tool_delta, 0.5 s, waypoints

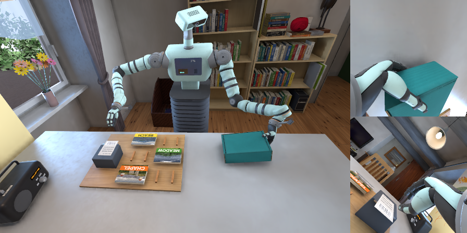R -419 579 785, -8 72 -69, -8 -70 -71, 23, tips 12 22 105, 18 57 105, 4 57 106. L 430 677 668, -83 14 -54, -18 -98 3, 80, tips 13 10 103, 17 -83 105, 3 -82 105. Base. Camera 1494, -4 57 82, 100 8 0

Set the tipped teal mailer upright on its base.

R499500500500500500500t500500500m500500500 L499503506512500510501t500514493i500480492m500483495 B500500500
